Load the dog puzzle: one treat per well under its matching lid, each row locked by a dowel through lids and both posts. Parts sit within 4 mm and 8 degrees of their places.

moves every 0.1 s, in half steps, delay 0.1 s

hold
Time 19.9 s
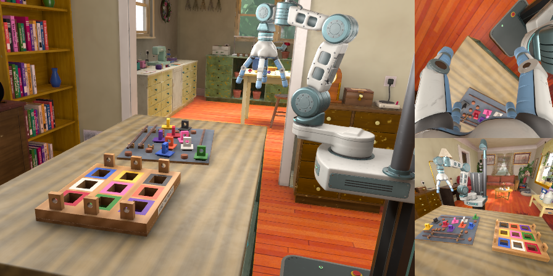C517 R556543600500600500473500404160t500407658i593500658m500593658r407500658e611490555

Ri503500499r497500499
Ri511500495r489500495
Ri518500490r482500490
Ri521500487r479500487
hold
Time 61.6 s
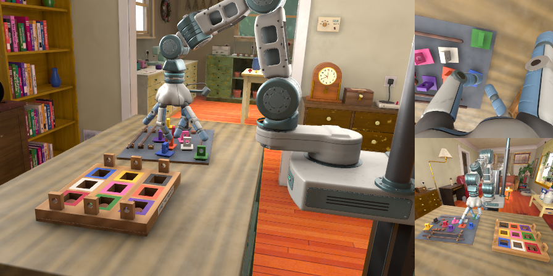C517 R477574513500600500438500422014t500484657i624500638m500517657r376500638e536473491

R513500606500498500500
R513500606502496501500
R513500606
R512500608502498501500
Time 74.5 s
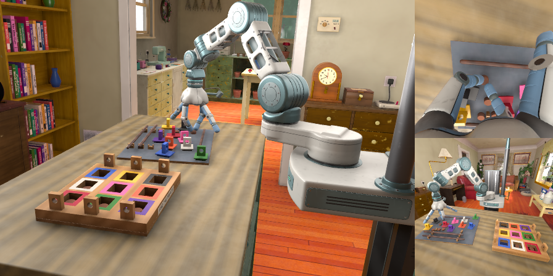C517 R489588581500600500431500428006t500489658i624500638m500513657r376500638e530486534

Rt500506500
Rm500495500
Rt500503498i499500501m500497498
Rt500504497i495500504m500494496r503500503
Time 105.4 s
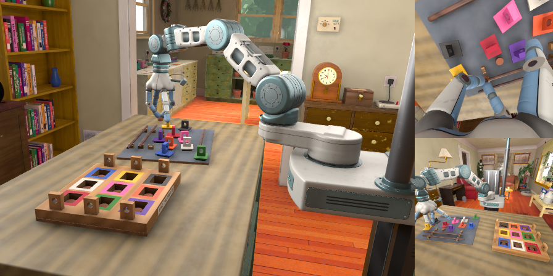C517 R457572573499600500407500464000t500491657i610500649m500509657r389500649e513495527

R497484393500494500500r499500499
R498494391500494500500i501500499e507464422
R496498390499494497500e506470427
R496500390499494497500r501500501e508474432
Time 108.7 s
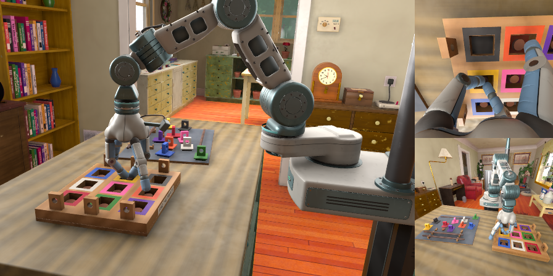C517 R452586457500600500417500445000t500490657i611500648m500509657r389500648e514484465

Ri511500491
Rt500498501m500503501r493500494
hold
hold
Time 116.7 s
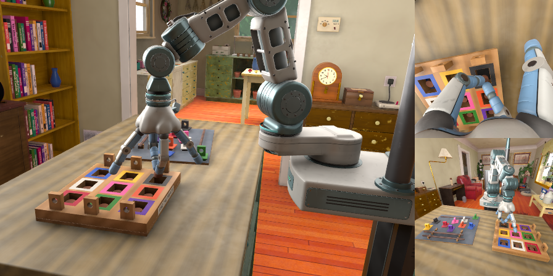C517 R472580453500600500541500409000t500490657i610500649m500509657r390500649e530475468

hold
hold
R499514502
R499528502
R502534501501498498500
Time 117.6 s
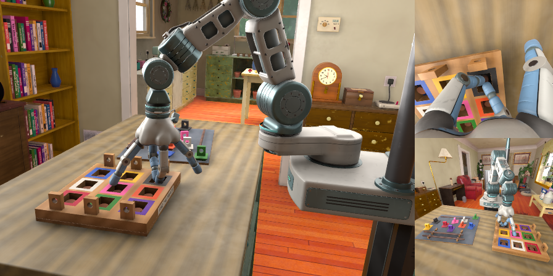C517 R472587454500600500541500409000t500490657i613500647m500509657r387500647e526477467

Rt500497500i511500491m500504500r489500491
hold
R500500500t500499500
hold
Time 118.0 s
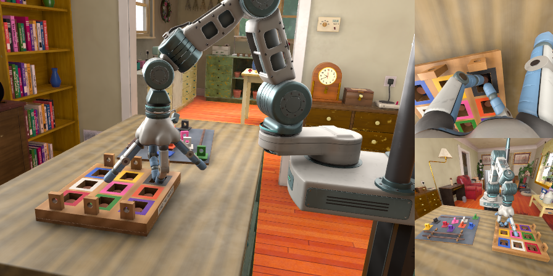C517 R472587454500600500541500409006t500487657i624500639m500513657r377500639e526477467

hold
R500486500
R500468500
R500448500
R502440501
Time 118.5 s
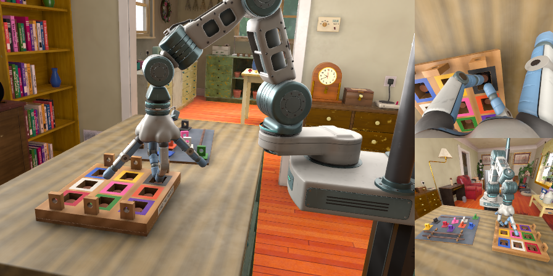C517 R472582454500600500541500409006t500487657i624500638m500513657r376500638e530475468

R500448500
R500462500
R499480502
R499494502
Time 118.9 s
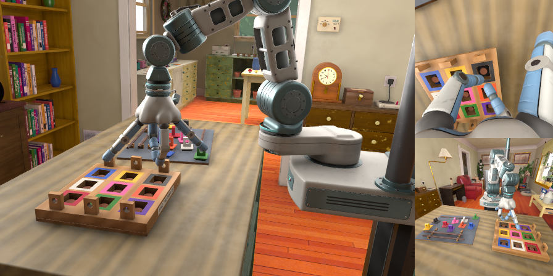C517 R472572454500600500541500409006t500487657i624500638m500513657r376500638e534474469

hold
hold
Rt500500501m500500501
Rt500489504i496500503m500511504r504500503
Rt500462508i487500510m500538508r513500510
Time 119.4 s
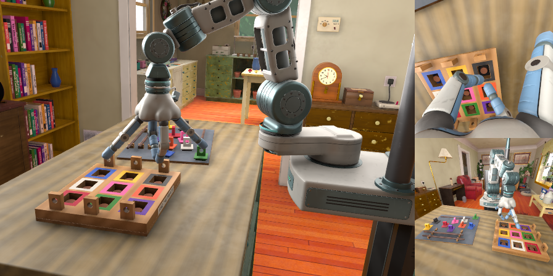C517 R472572454500600500541500409007t500487658i624500638m500513658r376500638e534474469

Rt500441505i477500516m500564504r523500516
Rt500441499i474500515m500568497r526500515
Rt500454492m500550492
Rt500474493i489500505m500527493r511500505
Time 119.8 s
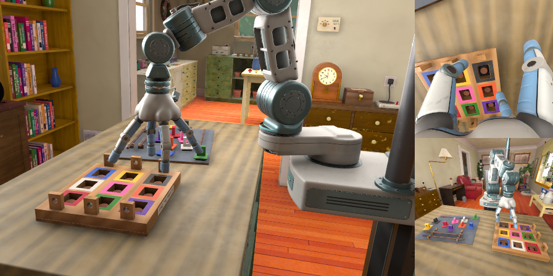C517 R472572454500600500541500409132t500425663i601500654m500576663r399500654e534474469

hold
hold
R501484503500502500500t500505500i493500501m500495500r508500501
R501468510500504500500t500512500i487500501m500488500r513500501
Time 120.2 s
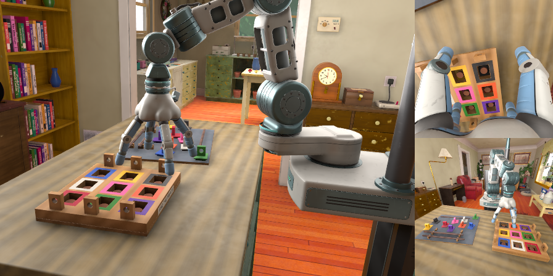C517 R472572454500600500541500409160t500407658i594500657m500593658r406500657e534474469

R500464528500514500500i488500500r512500500
R500470547500524500500t500510499i489500499m500490499r511500499
R499482564500532500500t500510499i490500499m500490499r510500499
R500494574500536500500t500511500i489500500m500489500r511500500
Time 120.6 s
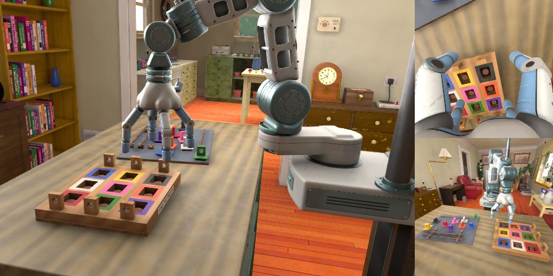C517 R472565461500600500529500404140t500421658i579500658m500580658r421500658e538473473

R499498576500538500500t500512500i488500500m500489500r512500500
R498500578500538500500t500512500i488500500m500488500r512500500
R499500579501538498500t500512500i488500500m500489500r512500500
R499500579501538498500t500512500i488500500m500489500r512500500
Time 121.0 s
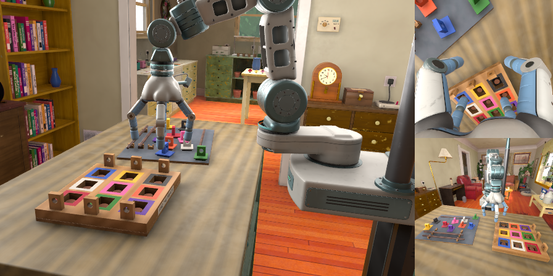C517 R471565475500600500505500400116t500434658i567500658m500569658r433500658e539473478

R500500577500538500500t500512500i488500500m500488500r512500500
R500500577500538500500t500512500i488500500m500488500r512500500
R499500579502538501500t500512500i488500500m500488500r512500500
R498500578502538501500t500512500i488500500m500488500r512500500e490502517
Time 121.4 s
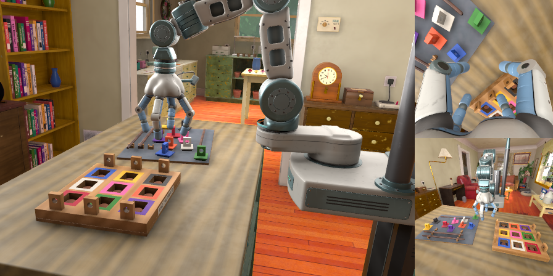C517 R472565494500600500473500404084t500450658i552500658m500553658r448500658e537473485

R500500577500540500500t500512500i488500500m500488500r512500500
R501500575500540500500t500512500i488500500m500487500r512500500
R499500579500538500500t500512500i487500500m500487500r512500500
R498500578502538501500t500505500i489500500m500487500r511500500
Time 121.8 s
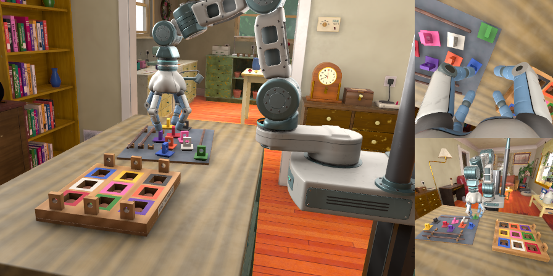C517 R472565511500600500447500415055t500465658i538500658m500539658r462500658e535474490

R499500576502538501500t500504500i494500500m500494500r506500500
R500500577500538500500i499500499m500498499r501500499
R499500579500538500500t500506499i495500498m500495498r505500498
R499500579500538500500t500501500i499500500m500499500r501500500
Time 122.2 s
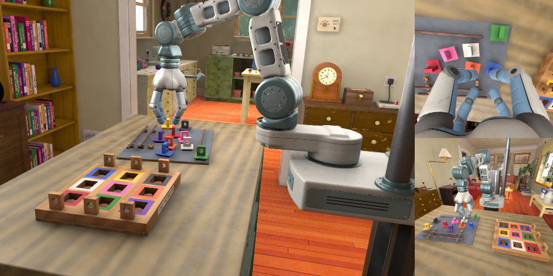C517 R471565527500600500425500434041t500471658i531500657m500531657r469500657e531475498

R499500576502538501500t500503499i495500499m500495499r505500499
R500500577502540501500t500498500i500500501m500500501r500500501
R500502577500540500500
R499506579500538500500
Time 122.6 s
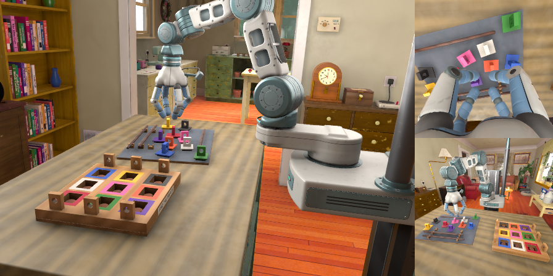C517 R471565542500600500411500455035t500473657i527500657m500527657r473500657e529477504

R498514578500538500500
R499522576502538501500
R499536567502534501500
R501546557500528500500
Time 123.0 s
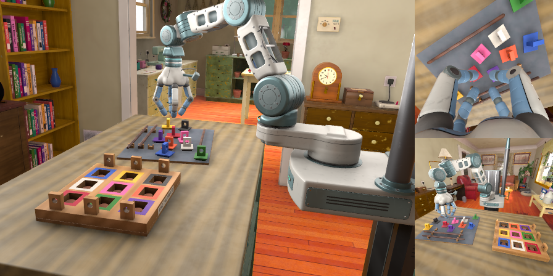C517 R471569560500600500401500485038t500471657i528500657m500529658r472500657e524483517

R500546535500516500500
R500538516502508501500
R499520502
hold
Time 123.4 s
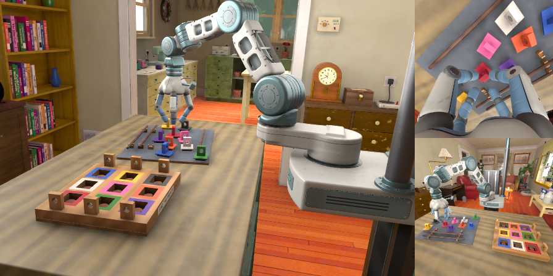C517 R471577567500600500400500497038t500471657i528500657m500529658r472500657e521486522

hold
hold
R500518500500498500500
R500534500t500504500i495500500m500495500r505500500
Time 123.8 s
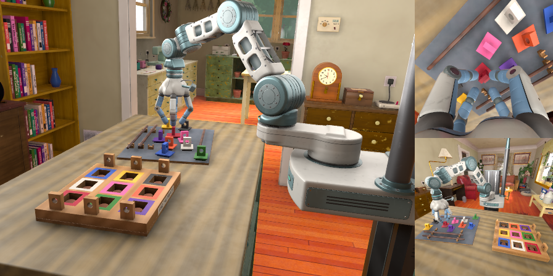C517 R471579567500600500400500496038t500471657i528500657m500529658r472500657e521487522

R500540500
R500536500t500504500i495500500m500494500r505500500
R501522498t500504500i495500500m500494500r505500500
Rt500504500i495500500m500494500r505500500
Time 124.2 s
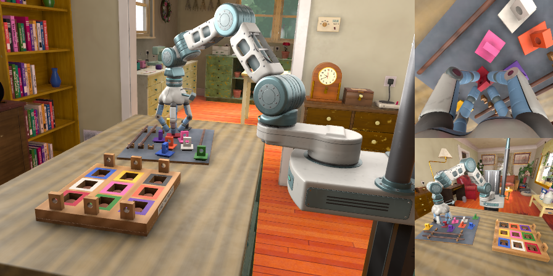C517 R471586567500600500400500496029t500476657i524500658m500523658r476500658e519488523

R500500500t500504500i495500500m500494500r505500500
Rt500505500i500500499m500494500r500500499
Rt500505500i500500499m500494499r500500499
Rt500505500m500494500
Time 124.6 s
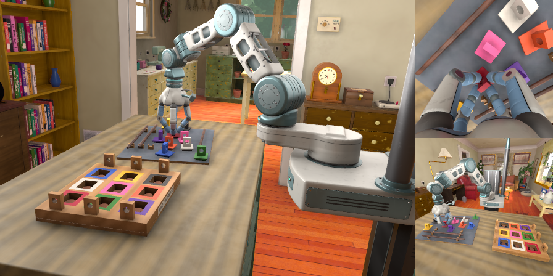C517 R471586567500600500400500496015t500482657i522500658m500516658r478500658e519489524

Rt500505500m500495500
Rt500505500m500495500
Rt500505500m500495500
Rt500505500m500499500
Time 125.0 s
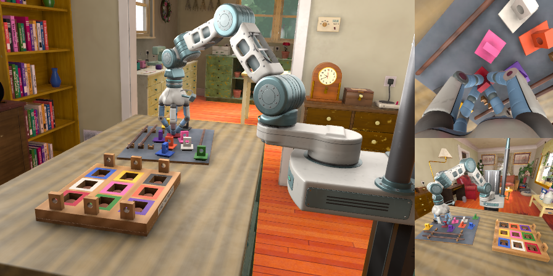C517 R471586567500600500400500496004t500487658i522500658m500511658r478500658e519489524

Rt500502499i497500499m500496498r503500499
Rt500505497i490500496m500489494r510500496
R500496500t500509494i483500492m500482489r517500492
R500482500t500511493i482500491m500481488r518500491
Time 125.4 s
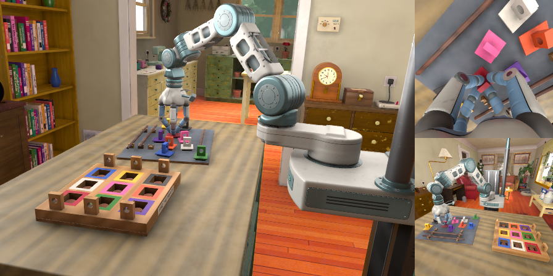C517 R471586567500600500400500496002t500489657i521500657m500510658r479500657e519489524

R498464496500498500500
R494442483500494500500
R489428463500490500500t500509495m500483490
R481432435500484500500
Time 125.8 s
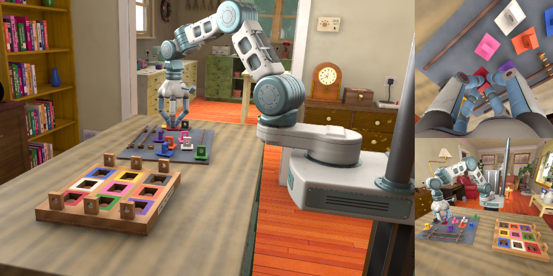C517 R470575563500600500400500492000t500490656i520500657m500509657r480500657e522485519

R474448412500476500500
R468470397498472499500
R468486394499472497500
R466496393500470500500
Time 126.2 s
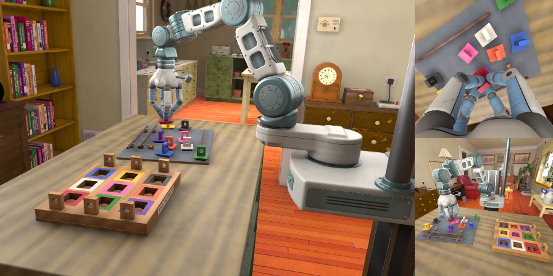C517 R464567543500600500404500473000t500490656i520500657m500509657r480500657e522481507

R467500392500470500500
R467500392500470500500
R467500392498470499500e486500445
R467500392498470499500
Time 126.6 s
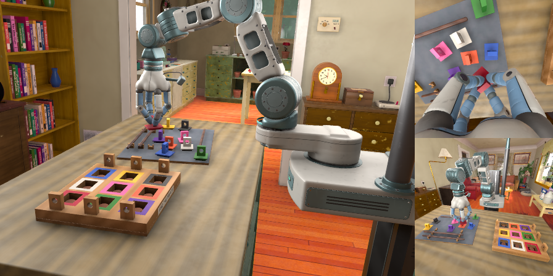C517 R457567522500600501411500455000t500490656i520500657m500509657r480500657e521479498

R465500391500472500500
R466500393500472500500
R467500392499470502500
R467500392499470502500
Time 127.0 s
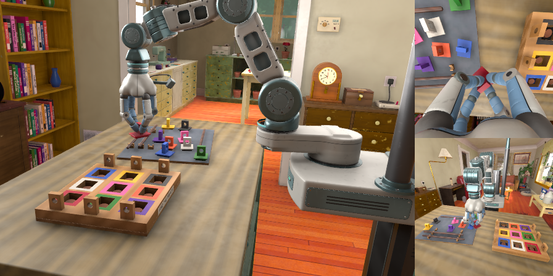C517 R449567496500600500424500435000t500490656i520500657m500509657r480500657e517480485

R467500392500470500500
R466500393500470500500
R467500392498470499500
R467500392497470501500
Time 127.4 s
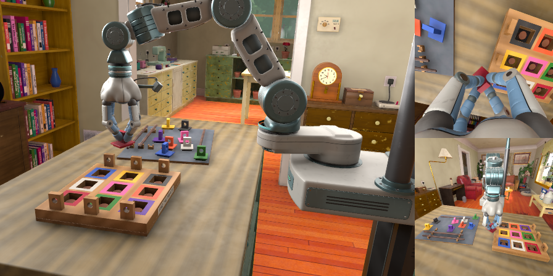C517 R442567473500600500441500419000t500490656i520500657m500509657r480500657e512484475

R467500392499470502500
R467500392500472500500
R467500392500472500500
R466500393499470502500
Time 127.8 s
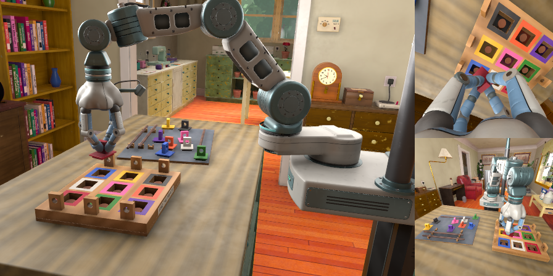C517 R435567450501600500460501409000t500490656i520500657m500509657r480500657e504491464

R468500394499470502500
R471504401499474502500
R471508415499478502500
R479516441499484502500
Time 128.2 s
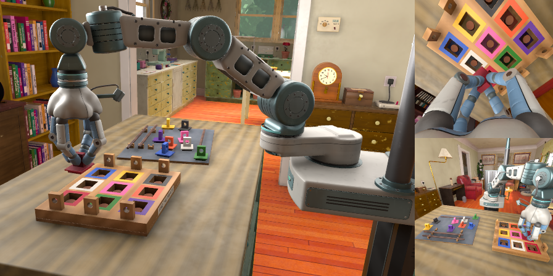C517 R428568429500600500478500402000t500490656i520500657m500509657r480500657e497505452

R488520469500490500500
R496514488
hold
R500500500499500502500
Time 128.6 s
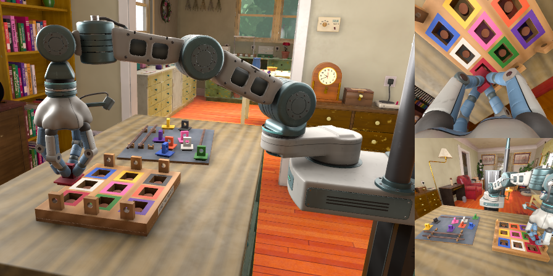C517 R427571424501600500483500402000t500490656i520500657m500509657r480500657e495511448

hold
Rt500508496i482501491r517501491
R499502502
R499514502
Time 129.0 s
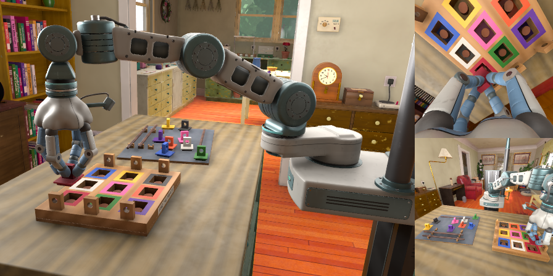C517 R427571424500600500483500401000t500490656i520500657m500509657r480500657e495510449

R499528502
R500538500
R502540501
R502534501
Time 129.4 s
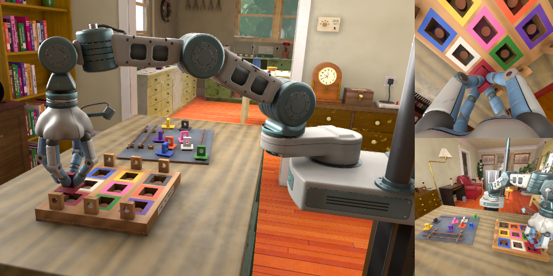C517 R427579425500600500483500401000t500490656i520500657m500509657r480500657e495510449

R500526500
R500514500
hold
R500500500
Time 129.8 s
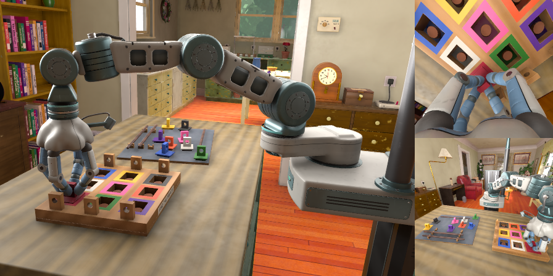C517 R427582425500600500483500401000t500490656i520500657m500509657r480500657e495510449

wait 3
R503500499t500506497i486501494m500487493r513501494
R502500501t500502499i495500498m500496498r505500498
Rt500499500i501500500m500501500r499500500
Rt500497500i503500500m500503500r497500500
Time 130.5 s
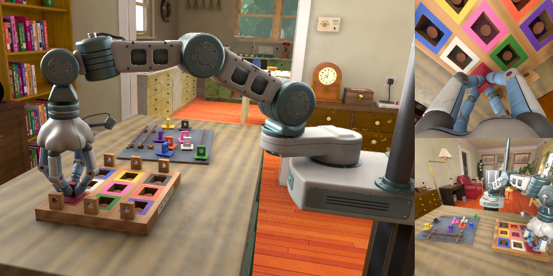C517 R427582425500600500483500401001t500489657i521500657m500509657r479500657e495510449

Rt500495500i505500500m500505500r495500500
Rt500487500i510500500m500516500r490500500
R500498500i507500500m500516499r493500500
R500498500t500492501i501500500m500510500r499500500
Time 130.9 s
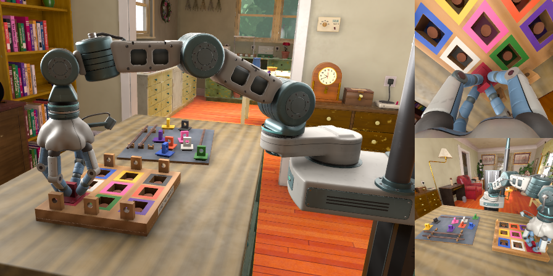C517 R427582425500600500483500401019t500480657i528500657m500518657r472500657e495510449

Ri495500500r505500500
R500498500i495500500
R500484500
R502466501t500496500i503500500m500506501r497500500
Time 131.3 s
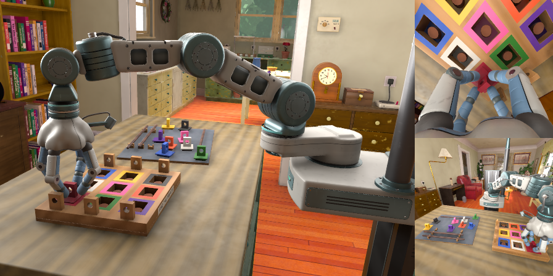C517 R427581425500600500483500401030t500475658i525500657m500524657r475500657e495510449

R512452514m500505500
R525452532t500497500m500503500
R543466556500498500500
R561484576
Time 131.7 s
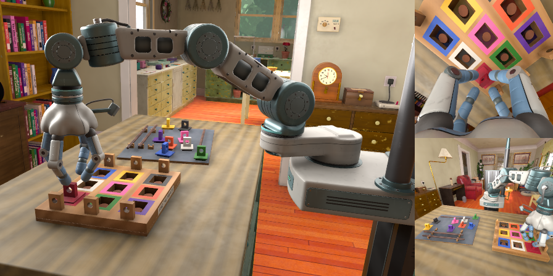C517 R431572429499600500483500401038t500471658i528500657m500529657r472500657e500498454

R571494587501498498500e564418552
R575498589501496498500e563432550
R573500588501496498500e562444551
R574500591501496498500
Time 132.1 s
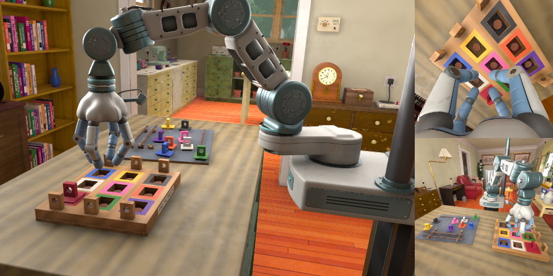C517 R445571447499600500485500401038t500471658i529500657m500529657r471500657e514483466

R574500591
R573502588501496498500
R573502588
R573500588499496497500
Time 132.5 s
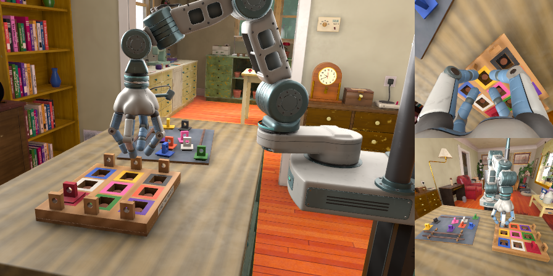C517 R461571466499600500488500401038t500471658i529500657m500529657r471500657e528475477

R573498588
R572500590501498498500
R572500590501496498500
R571500587
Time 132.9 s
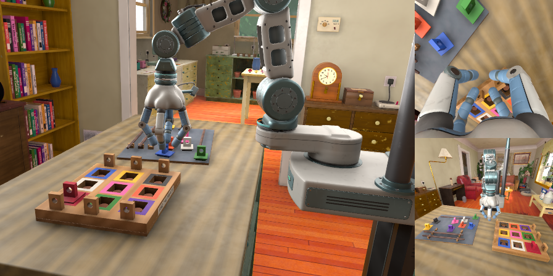C517 R477571485499600499490499400038t500471658i529500657m500529657r471500657e543472486

R571500587501498498500
R570502586501496498500
R565512579
R555522568501498498500e527502514
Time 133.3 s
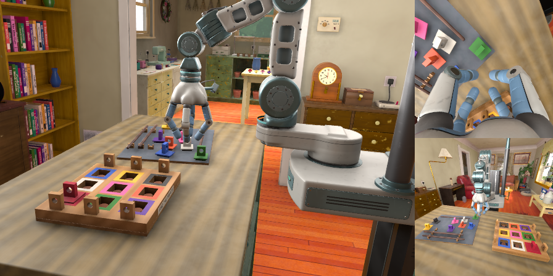C517 R492572504499600499493499400038t500471658i529500657m500528657r471500657e555472493

R534528544
R518528520
R506518506
R501506503
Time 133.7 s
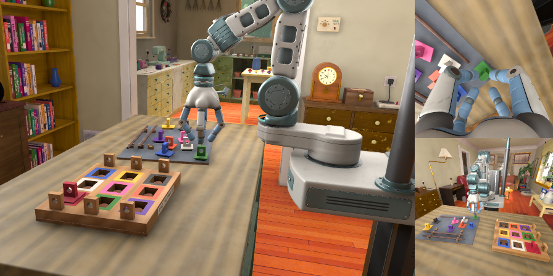C517 R498577512500600500494500400038t500471658i529500657m500528657r471500657e556472494

hold
hold
R498518499
R499534497t500505500i495500500m500496500r504500500
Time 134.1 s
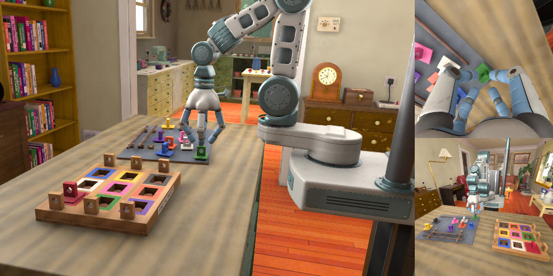C517 R498578512500600500494500400038t500471658i529500657m500528657r471500657e555472494

R499540497
R500536500t500506500m500496500r504500500
R500522500t500506500i495500500m500495500r504500500
Rt500506500i495500500r504500500
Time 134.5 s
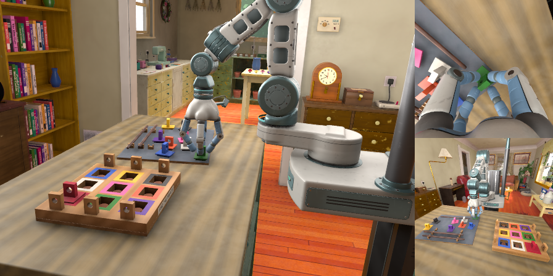C517 R498586511500600500494500400027t500478658i524500657m500524657r476500657e549472496

Rt500506500i495500500m500495500r504500500
Rt500506500i495500500m500495500r504500500
Rt500506500i500500499m500495500r499500500
Rt500506499i501500499m500495500
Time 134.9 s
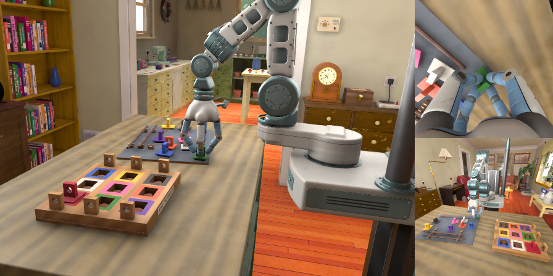C517 R498586511500600500494500400014t500486658i521500658m500518657r477500658e549472496

Rt500506499m500495500
Rt500505500m500495500
Rt500505500m500495500
Rt500500499i499500499m500499499r502500499
